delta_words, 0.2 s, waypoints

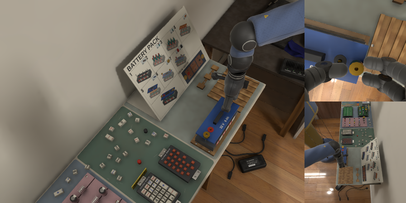R 222 995 632, 0 100 0, 41 0 91, 24, tips 0 -24 159, 15 23 160, -15 22 160. Base. Camera 1092, -8 83 55, 100 9 0

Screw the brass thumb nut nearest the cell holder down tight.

R right 1 ccw 16 close 1t500500500i500500500m500500500 B500500500
